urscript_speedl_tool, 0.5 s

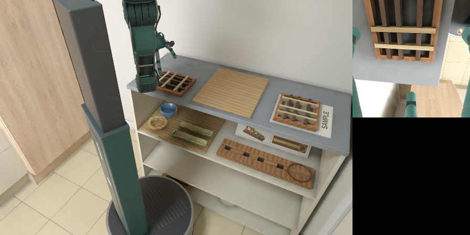R -95 614 1182, 13 99 8, -85 15 -51, 148, tips 0 -85 153, 73 42 152, -73 42 152. Base. Camera 756, -1 64 77, 100 2 0

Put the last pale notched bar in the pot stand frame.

halt
